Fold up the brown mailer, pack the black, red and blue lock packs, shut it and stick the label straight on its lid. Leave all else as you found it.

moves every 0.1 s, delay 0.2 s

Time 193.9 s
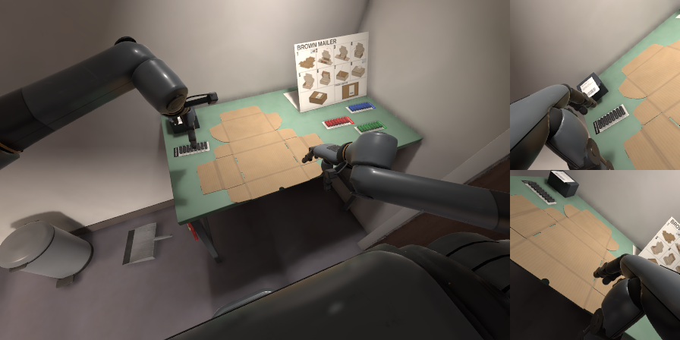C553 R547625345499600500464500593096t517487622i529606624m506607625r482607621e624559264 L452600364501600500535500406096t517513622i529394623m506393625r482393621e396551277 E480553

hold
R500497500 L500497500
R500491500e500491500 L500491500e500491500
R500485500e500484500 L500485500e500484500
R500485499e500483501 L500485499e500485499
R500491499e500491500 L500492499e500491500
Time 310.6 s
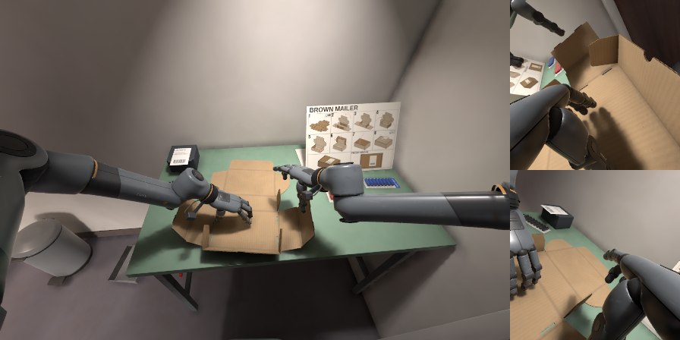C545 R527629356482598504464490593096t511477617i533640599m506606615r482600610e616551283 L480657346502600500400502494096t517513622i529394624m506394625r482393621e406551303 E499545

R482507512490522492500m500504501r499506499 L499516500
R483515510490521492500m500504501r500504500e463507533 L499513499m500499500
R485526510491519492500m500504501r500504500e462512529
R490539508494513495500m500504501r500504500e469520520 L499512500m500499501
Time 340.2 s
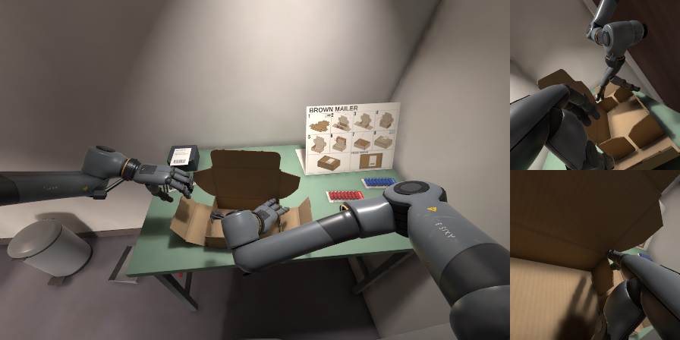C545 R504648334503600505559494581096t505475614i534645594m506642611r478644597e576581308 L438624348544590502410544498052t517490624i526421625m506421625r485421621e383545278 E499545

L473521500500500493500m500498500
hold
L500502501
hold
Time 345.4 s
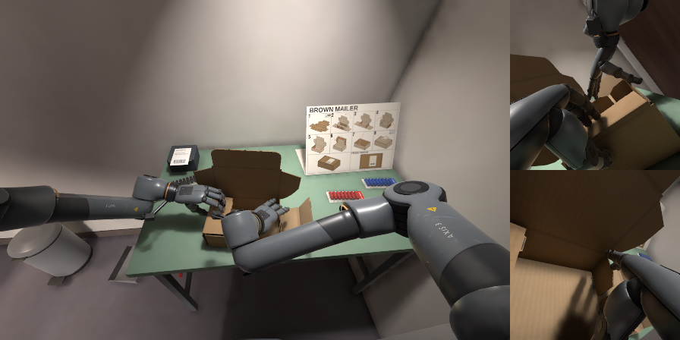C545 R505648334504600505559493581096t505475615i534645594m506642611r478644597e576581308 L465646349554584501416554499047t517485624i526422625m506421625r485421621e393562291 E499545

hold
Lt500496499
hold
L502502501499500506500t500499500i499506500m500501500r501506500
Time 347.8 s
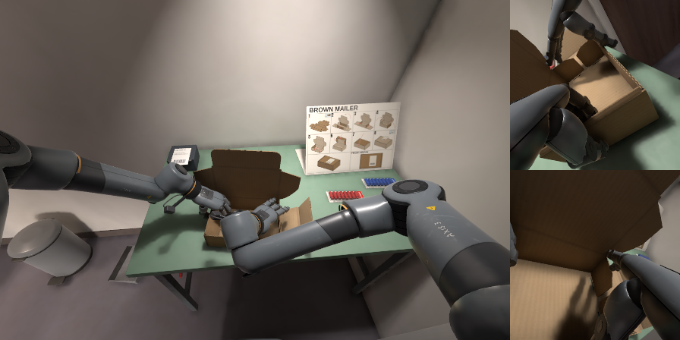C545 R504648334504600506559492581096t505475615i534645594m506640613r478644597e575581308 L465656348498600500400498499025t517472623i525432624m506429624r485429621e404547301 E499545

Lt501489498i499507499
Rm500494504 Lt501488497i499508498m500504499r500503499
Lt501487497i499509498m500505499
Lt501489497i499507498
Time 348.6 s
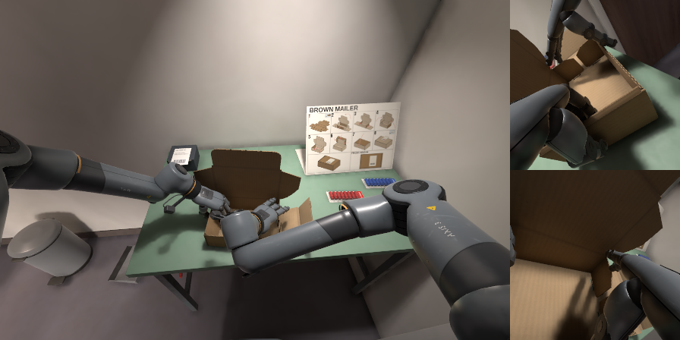C545 R504648335504600506559492581096t505475615i534645594m506639614r478644597e576581308 L465656348498600500400498499022t517471623i525433624m506431624r485430621e404547301 E499545

L500506500500500501500t500499500i500502500r500501500
L500505500t500499500
Lt500499500i500501500
Lt500499500
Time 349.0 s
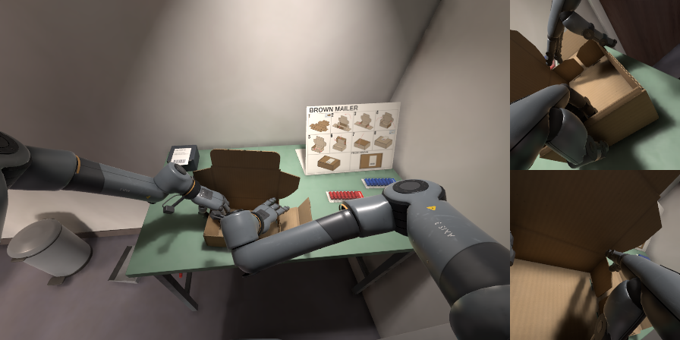C545 R504648335504600506559492581096t505475615i534645594m506638614r478644597e576581308 L464657348499600500400499499024t517473623i525433625m506431625r485430621e404547301 E499545

Lt501500500
L499503500t501495499i500503499
L499504501500500499500t502485496i499507498m500503499r500502499
L498505501500500498500t502475492i499513496m500506498r500503499
L497504501500500497500t503472489i499515495m500508497r500504499
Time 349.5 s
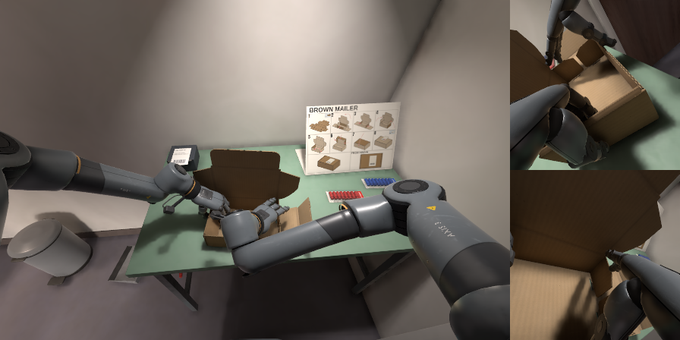C545 R504648335504600506559492581096t505475615i534645594m506638614r478644597e576581308 L464657348499600500400499499024t518473623i525433625m506431624r485431621e404547301 E499545

L498502501500500496500t503475490
L499501501500500496500t503477491i499515495m500508497r500504499
L500499500500500497500t503480493i499515495r500504499
L500499500500499497500
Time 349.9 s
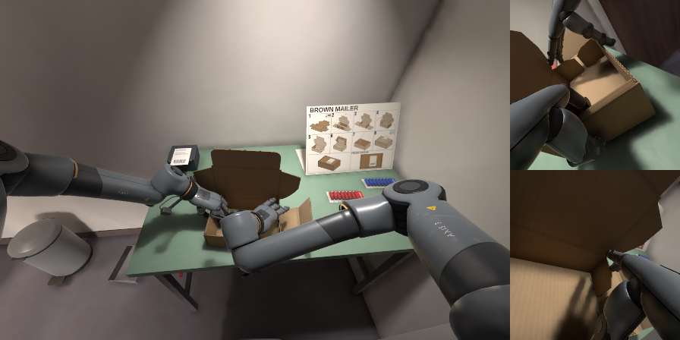C545 R505648335504600506559492581096t505476615i534645594m506638614r478644597e576581308 L463658348503600500400503499014t518465621i525435624m506433624r486432621e402550300 E499545

hold
L500500501500500498500
L500500501500500497500
hold
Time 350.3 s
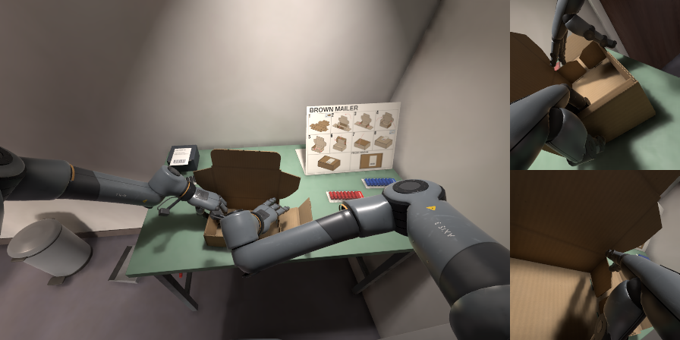C545 R505648335504600506559492581096t505476615i534645594m506638614r478644597e576581308 L463658348507600500400507499013t517464621i525436624m506434624r486432621e400551298 E499545

hold
hold
L500499500500500498500
L500498500500500496500
hold
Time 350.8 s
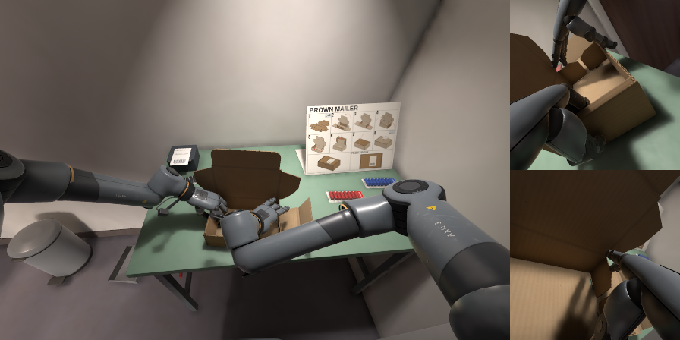C545 R505648335504600506559492581096t505476615i534645594m506638614r478644597e576581308 L463658348509600500400509499013t517464621i525436624m506434624r486432621e400552298 E499545

hold
hold
L501499500501500497500
L500498500501500495500
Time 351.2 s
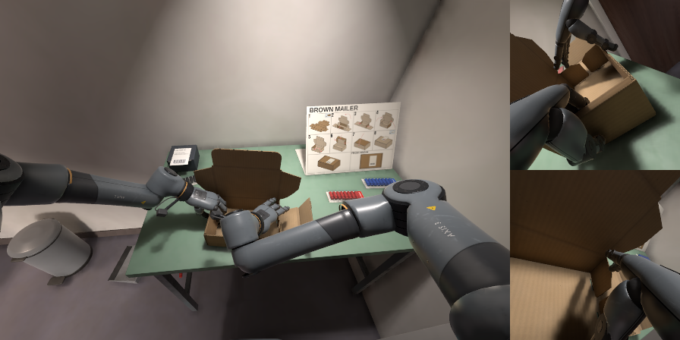C545 R505648335504600506559492581096t505476615i534645594m506638614r478644597e576581308 L463657348512599500401512499012t517464621i525436624m506434624r486432621e399553297 E499545

L500498500500499496500
hold
hold
L500498500500500497500
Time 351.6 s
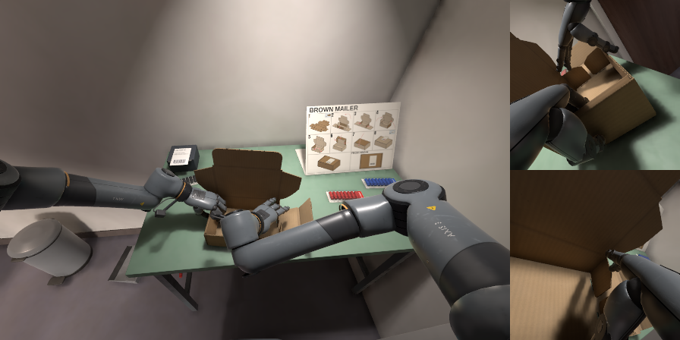C545 R505648335504600506559492581096t504476615i534645594m506638614r478644597e576581308 L463657348516599500401516499012t517464621i525436624m506434624r486432621e398555296 E499545

L500497500500500495500t503483493m500508497r500505499
R500503500
hold
L500500500
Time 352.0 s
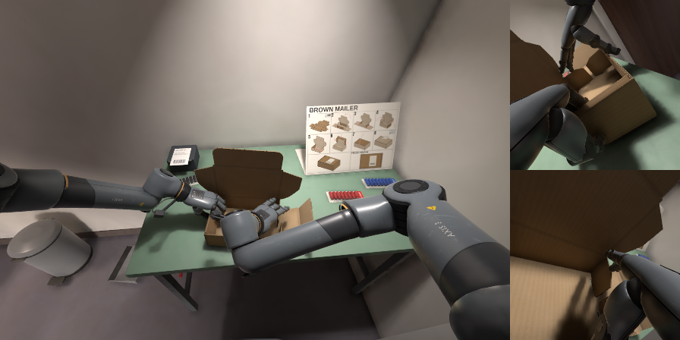C545 R504648334504600506559492581096t504476615i534645594m506638614r478644597e576581308 L463656348519598500402519499012t517464621i525436624m506434624r486432621e397556295 E499545

hold
hold
L500499502500501503500t502487496i499511496m500505498r500504499
L501498503500502507500t501496499i500504499m500502499r500501500
L504500503500501510500t500501500i500499500m500499500r500499500
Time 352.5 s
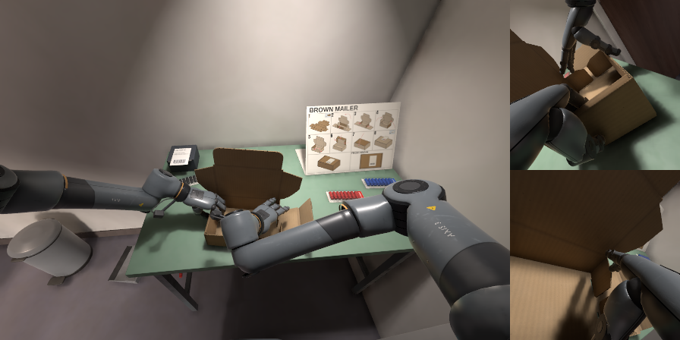C545 R504648335504600506559492581096t504476615i534645594m506638614r478644597e576581308 L463656348519598500402519499012t517464621i525436624m506434624r486433621e397556295 E499545

L507502501500500511500t500501500i500499500m500499500r500498500
L507503500500500510500t500500499i500498500m500498500r500498500
L506504499500500509500
L504504500500500506500r500501500
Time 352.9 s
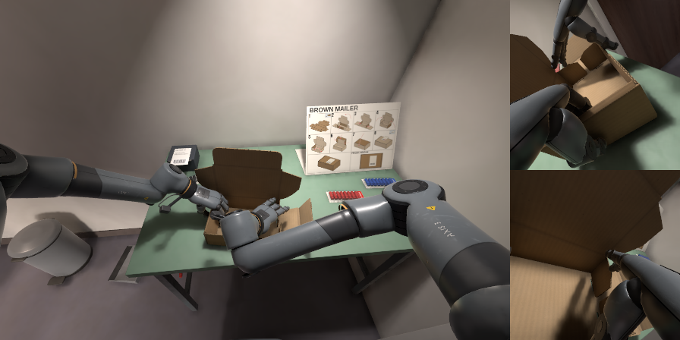C545 R505648335504600507559492580096t505476615i534645594m506638614r478644597e576581308 L464657349505600500400505501019t517469622i525435624m506433624r485431621e401551299 E499545

L502503500500500503500t501495499r500501500
Lt501494499
Lt501493499
Lt501492498i500501500
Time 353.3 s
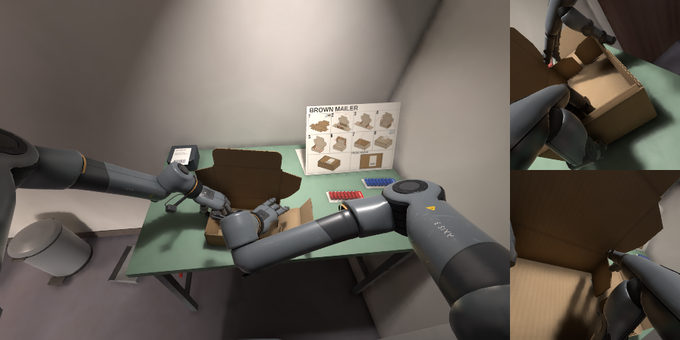C545 R504648335504600507559492580096t505476615i534645594m506638614r478644597e576581308 L465658349497600500400497501021t517470622i525433624m506432624r485431621e405548302 E499545

L501502500t501492498
L501503500t500503501i500499500m500501501
L501504500t500504502m500499501
L500505501t501493499i500505499m500502500r500502499
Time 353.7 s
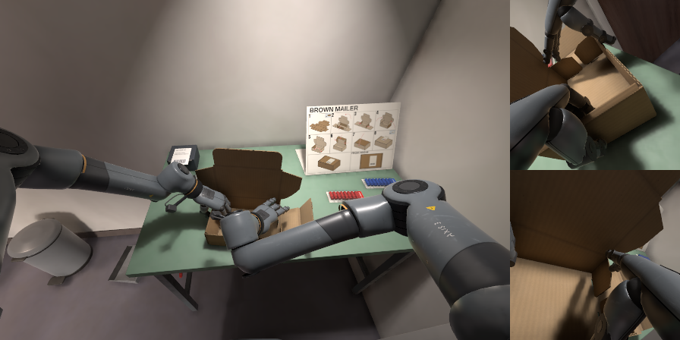C545 R505648335504600507559492580096t505476615i534645594m506638614r478644597e576581308 L465658349497600500400497501020t517469622i525433624m506431624r485431621e405548302 E499545

L498503502500500499500t502480494i499512497m500505498r500503499
L496501501500500497500t503473490i499516495m500508497r500504499
L497499501500500495500t503477491r500504499
L499498500500500495500t503479492i499515495m500508498r500505499
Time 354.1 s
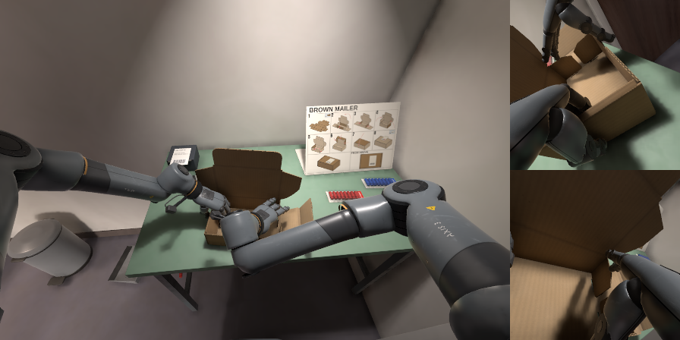C545 R504648335504600507559492580096t505476615i534645594m506638614r478644597e575581308 L464659350498600500400498501015t517467622i525436624m506434624r486433621e405549302 E499545

L500498500500500495500
L499499500500500495500i499515495
L499499500500500495500m500507497r500505499
L499500500500499496500
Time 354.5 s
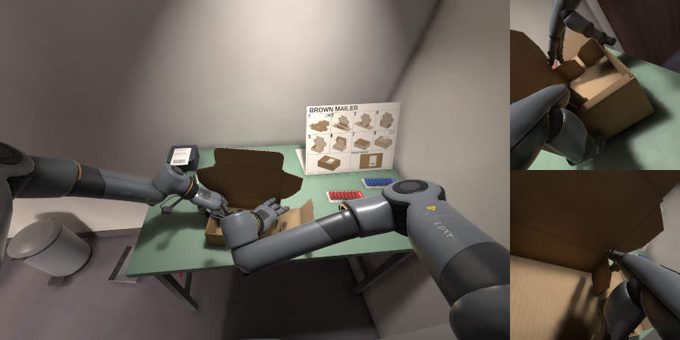C545 R504648335504600507559492581096t505476615i534645594m506638614r478644597e576581308 L464658349505600500400505501010t517464621i525438624m506436624r486434621e402552300 E499545

L500500500500499497500
hold
hold
hold
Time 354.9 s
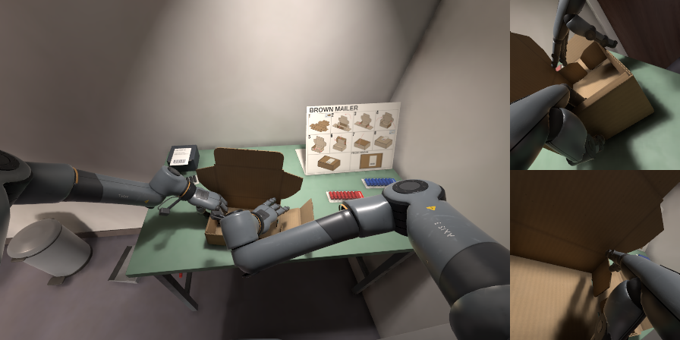C545 R505648335504600507559492581096t505476615i534645594m506638614r478644597e576581308 L464658349510599500401510500010t517463621i525438624m506436624r486434621e400554298 E499545

hold
L501499500
Lt503482493r500506498
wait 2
L500499500500500497500
L500499500500500494500
L499499500500500493500
L499499500500500492500
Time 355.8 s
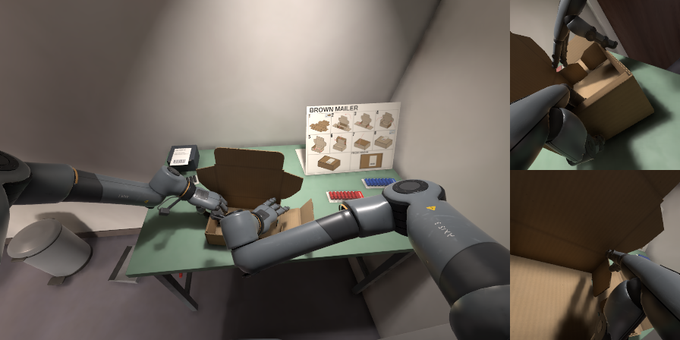C545 R504648335504600507559492581096t504476615i534645594m506638614r478644597e576581308 L464658349512599500401512501010t517463621i525438624m506436624r486435621e400555298 E499545

L499500500500500493500
L500499500500499495500
L500499500500499497500
hold
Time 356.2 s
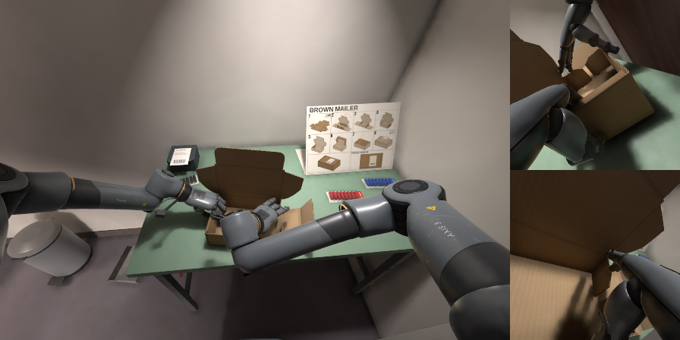C545 R505648335504600506559492581096t504476615i534645594m506638614r478644597e576581308 L464658349522598500402522501009t517463621i525438624m506436624r486435621e398559296 E499545

Lt503483494i499515494r500506498
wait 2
R500499500 L502500500500500506500
R500494500 L503500500501500513500
R501485500 L503500500501500515500
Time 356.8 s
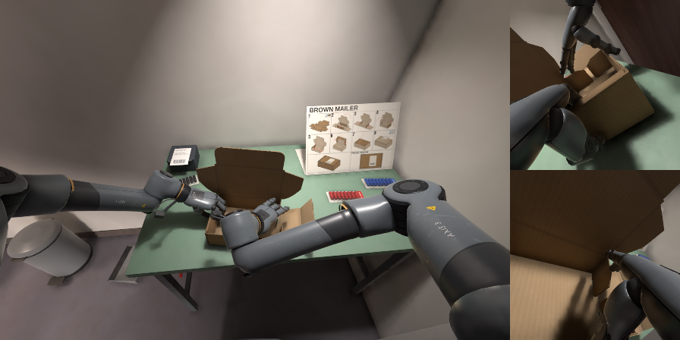C545 R505648335504600506559492581096t504476615i534645594m506638614r478644597e576581308 L463658349524597499403524501009t517463621i525439624m506436624r486434621e398560296 E499545

R501477500 L502500500500500515500t503482493i499516494m500508497r500506498
R499472499e503487504 L501499500500500509500
R499471499e501482506
R499482500e502487504
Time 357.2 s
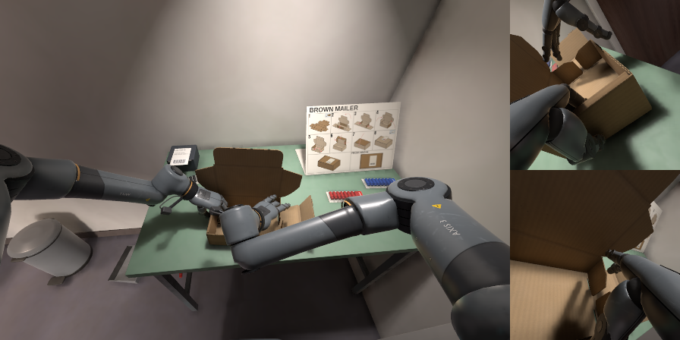C545 R505642334504600506559493581096t505476615i534645594m506634617r478644597e577579308 L464658349503600500400503501007t517463621i525440624m506438623r486437620e402551300 E499545

Re500494502 Lt502480493m500505499
hold
hold
Lt502480492i499516494m500507497
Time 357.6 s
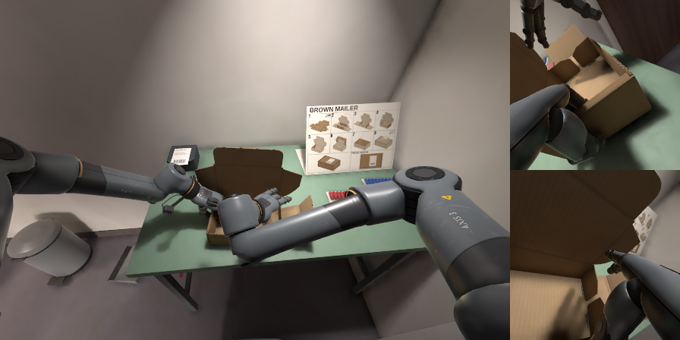C545 R505634334504600506559493581096t505476615i534645594m506634617r478644597e578573310 L464658349500600500400500501006t517463621i525441624m506439623r486438620e404550301 E499545

hold
R499499499
R499498497 L499500500
Lt502480492i499517494
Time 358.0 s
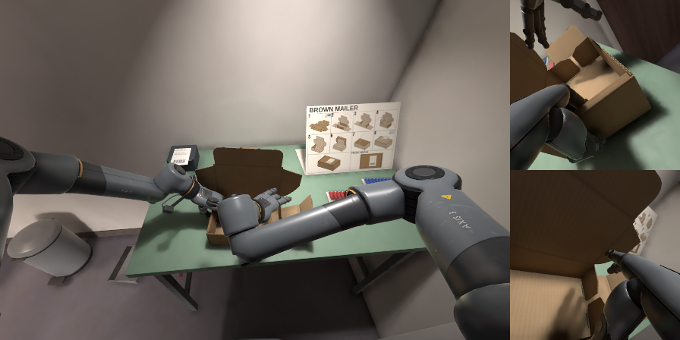C545 R504634334504600505559493581096t505476615i534645594m506634617r478644597e577573310 L464658349500600500400500501005t517462622i525441624m506439623r486438620e403550301 E499545

hold
hold
hold
Ri500500501m500499500r500499501
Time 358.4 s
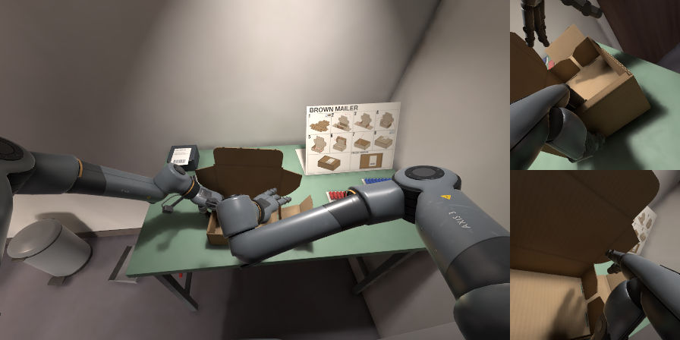C545 R504634333504600505559493581096t505476615i534645594m506634617r478644597e577573310 L464658349500600500400500501004t517461622i525442624m506440623r486439619e403550300 E499545

Rt504504503i499490512m500491504r501489510
Rt509508505i497477521m500481506r503477518
Rt511510506i496468524m500477506r503472518
Rr502480511
Ri498486507m500492501r501487506
Rr501491503
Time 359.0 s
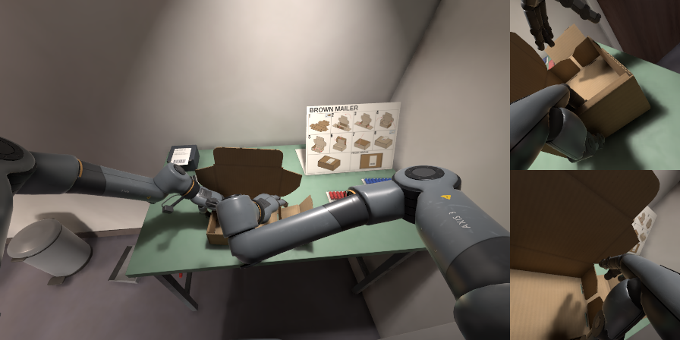C545 R504634333504600505559493581096t513483620i531620616m506615623r480622614e577573310 L463658349500600500400500501004t517461622i525442624m506440623r486439619e403550300 E499545

Li499517492r500502500
Rr500497501
R498499500500499500500t500504501i500496501m500496500r500495501
R494499499499496500500t500510502m500495500r501494500
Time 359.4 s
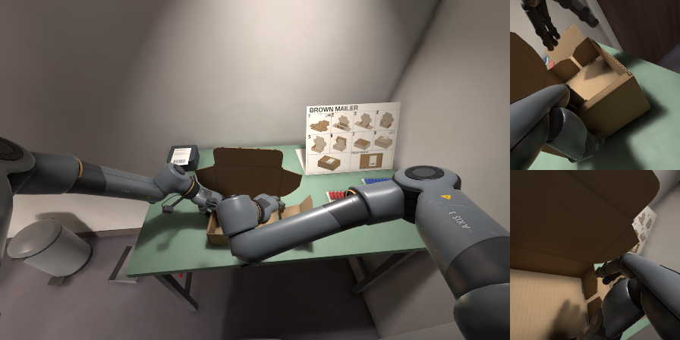C545 R504634333504600505559493581096t517487622i529606623m506607624r482607620e577573310 L463658349500600500400500501004t517461622i525442624m506440623r486439620e403550300 E499545

R489499499499493500500t500510501i500496501m500495500
R488499499499491500500t500507500i499494500m500495500r500495500
R488499500498491501500t500505500i499494500m500495500r501494500
R487499500498492501500t500506500i500495500m500495500r501494500
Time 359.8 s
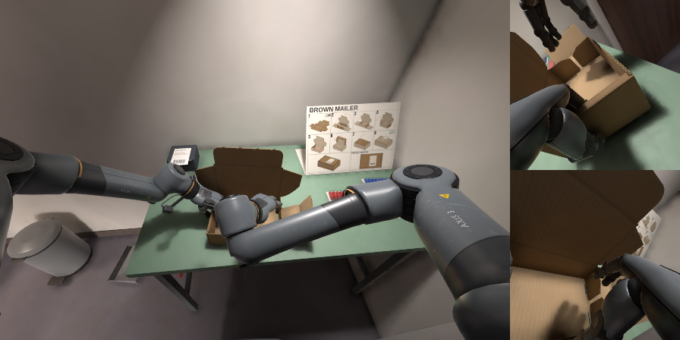C545 R501634333504600505554494584090t517496624i529602624m506602624r483601621e576573310 L463658349500600500400500501004t517461622i525442624m506440623r486439620e403550300 E499545

R487499499499492501500t500507500i500495500m500495500r500495500
R488499499499491500500t500506500i499495500m500495500r501494500
R488499499498491500500t500506500i500495500m500495500r501494500
R488499500498492501500t500506500i500495500m500495500r500495500
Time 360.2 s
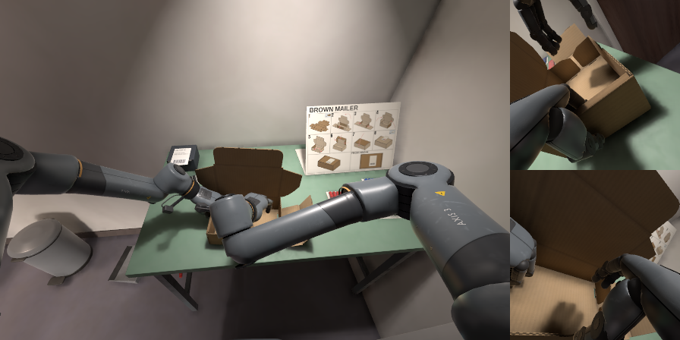C545 R496633333502600503543496590076t517503623i528594625m506596624r483594621e574572311 L463658349500600500400500501004t517461622i525442624m506440623r486439620e403550300 E499545

R487499500499492501500t500505500i499495500m500495500r500495500e496494503
R487499500499491501500t500505500i499495500m500495500r500495500
R488499499499491501500t500504500i499495500m500495500r500495500
R488499499499492500500t500504500i500495500m500495500r500495500
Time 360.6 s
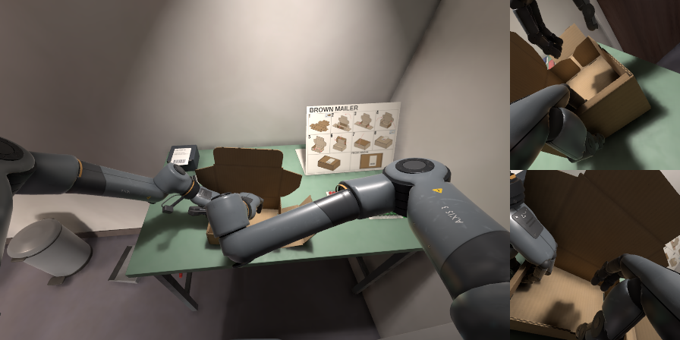C545 R490633333502600501530499595062t517510623i527588625m506590624r484587621e572570312 L463658349500600500400500501004t517461622i525442624m506440623r486439620e403550300 E499545

R488499499499492500500t500503500i500495500m500495500r500495500
R487499500498491501500t500503500i500495500m500495500r500495500
R487499500498491501500t500503500i500495500m500495500r500495500
R488499499499492501500t500503500i500495500m500495500r500495500
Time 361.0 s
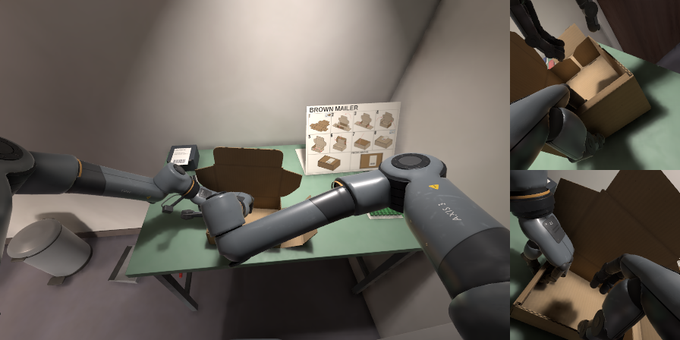C545 R485632332502600499518501598051t517515623i527581625m506583624r484581621e570569313 L463658349500600500400500501004t517461622i525442624m506440623r486439620e403550300 E499545

R488499499499492501500t500503500i500495500m500495500r500495500
R487499499498491500500t499503500i500495500m500495500r500495500
R487499500498491500500t499503500i500495500m500495500r500495500
R487500500499492501500t500503500i500495500m500495500r500495500e495495502
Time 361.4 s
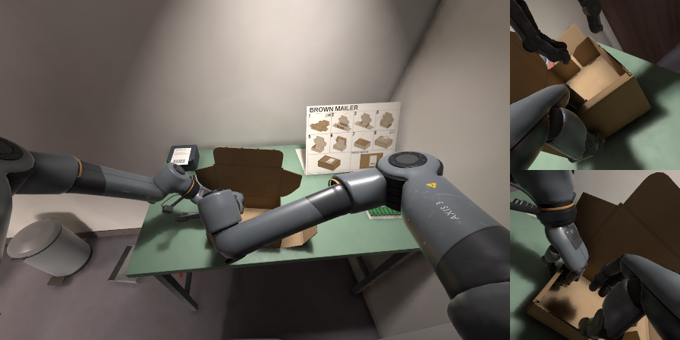C545 R479632332501600497505503600042t517518623i526575625m506577624r485575621e568568314 L463658349500600500400500501004t517461622i525442624m506440623r486439620e403550300 E499545

R487501500499493501500t500504500i500495500m500495500r500495500
R488504499499494501500t500504500i500495500m500495500r500495500
R487508500499495501500t500504500i500495500m500495500r500495500
R488511500500496500500t500504500i500495500m500495500r500495500
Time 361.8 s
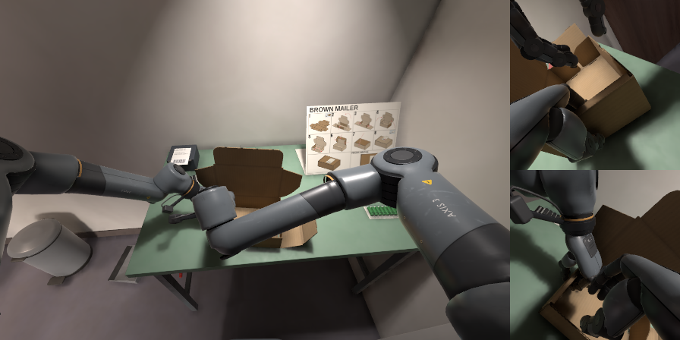C545 R473632332501600494492506600032t517521623i526569625m506571624r485569621e565567314 L463658349500600500400500501004t517461622i525442624m506440623r486439620e403550300 E499545

R487511500500497500500t500504500i500495500m500495500r500495500
R487511500499498500500t500504500i500495500m500495500r500495500
R489510500499498501500t500504500i500495500m500495500r500495500
R494506500t500504500i499495500m500495500r500495500
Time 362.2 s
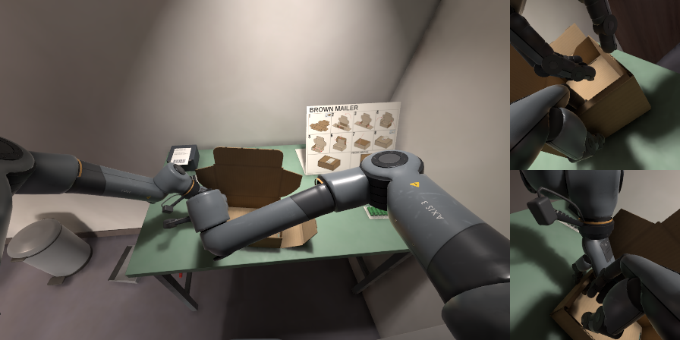C545 R468636332501600494486506599021t517526623i525563625m506565624r486562621e561569314 L464658349500600500400500501004t517461622i525442624m506440623r486439620e403550300 E499545

Rt500505500i499495500m500495500r500495500 Li499517492m500505498
Rt500505500i499494500m500495500r500495500
Rt500505500i499494500m500495500r500495500
Rt500505500m500495500
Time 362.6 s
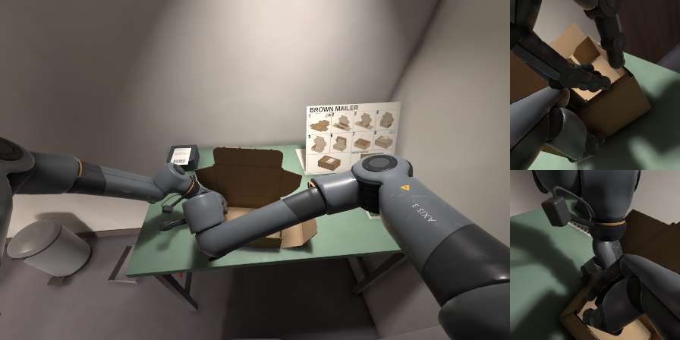C545 R465639332501600493484507598010t517531624i524557625m506558625r487556621e558571314 L463658349501600500400501501004t517461622i524442624m506440623r486439620e403550300 E499545

Rt500505500i500498499 Lt502481493r499502500
R500501499t500505500m500498500 Lt501486495i499514494m500504499r499501500
R501502498t500505500 Lt501489496i499512495m500503499r499501500
R501504498t500503499i500498499m500499499 Lt501491497i499510496m500502500r499501500
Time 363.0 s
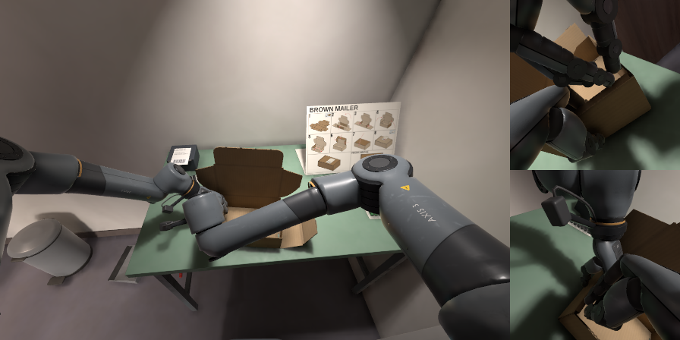C545 R465639332501600493484507598000t517537624i524551625m506552625r487551621e558571314 L464658349500600500400500501004t517461622i524442624m506440623r486439620e403550300 E499545

R501506499t501507498i500495499m500497499 Lt501492498r499501500
R500508500t501503498i500497499m500499499 Lt501492498i500509497r499501500
R500510499500500499500t501503499m500499500 Lr499501500
R501512498 Lr499501500
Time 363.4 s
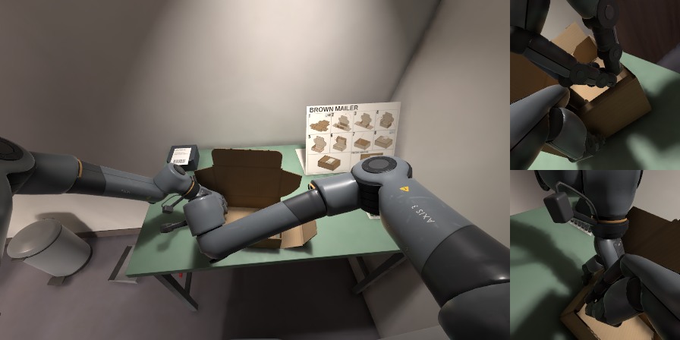C545 R465640331500600493484507598000t517540624i524551624m506551624r487551621e558572314 L464658349500600500400500501005t517463622i525442624m506440624r486439620e403550300 E499545

R501514498 Lr499501500
R501516497 Lr499501500
R501517496i500502501
R501518496t501505498e497503499
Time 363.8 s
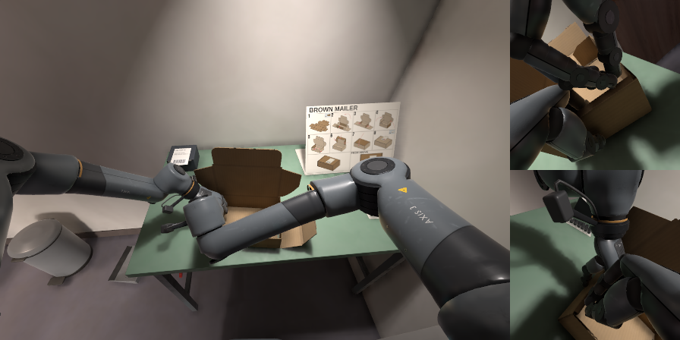C545 R464641333500600495484505599000t516538624i524548623m506550624r487551621e558572314 L463658350500600500400500501005t517463623i524442624m506440624r486439621e403551301 E499545

Rt501504498 L500499500500500500500i500508497r499502499
hold
R501518495i500504502
Rt501505499
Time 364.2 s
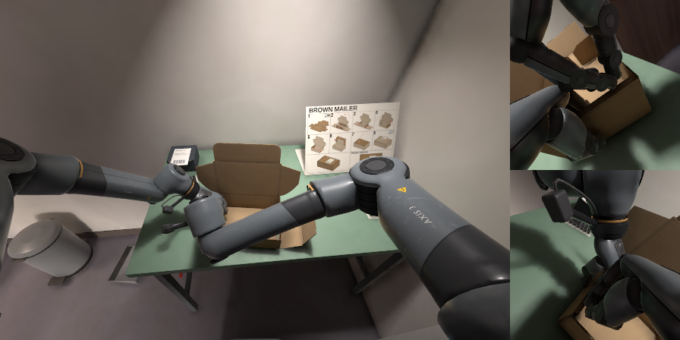C545 R464642333500600495484505599000t516537624i523546622m506549624r487551621e557572314 L463659350500600500400500501005t516463623i524442624m506440624r486439621e403551301 E499545

Rt501505499 Lr499501500
Rt501505499i500505502
R501516495
R501510495t501504499i500506502
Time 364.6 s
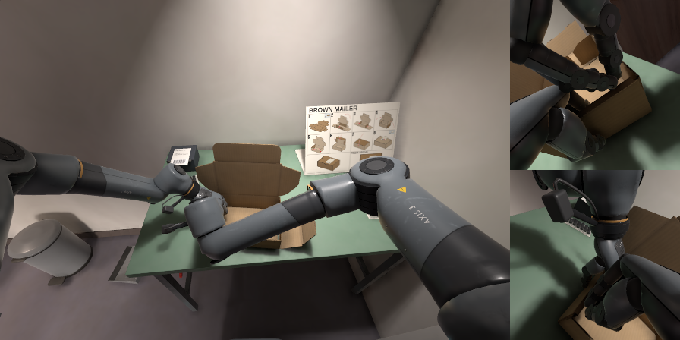C545 R464642333499600495484505599000t515536624i523546622m506549624r487551621e557572314 L463658349500600500400500501005t516463623i524442624m506440624r486440621e403551301 E499545

R501503495
R500497496 L499500501
R500493498
R500494499t501505498i500499499
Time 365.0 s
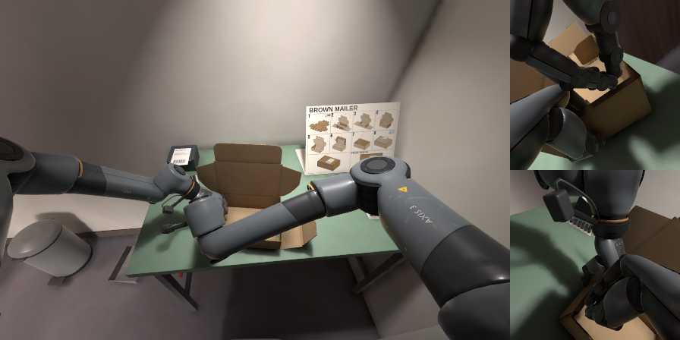C545 R464641332500600494484506599000t516537623i524549623m506550624r487551621e558572314 L464658349500600500400500501005t516463623i524442624m506440624r486439621e403550301 E499545

Rt501510497i500495498m500498499
Rt501511496i500494498
Rt500502500i500499500m500499500
Rt501500500i500501500m500500499
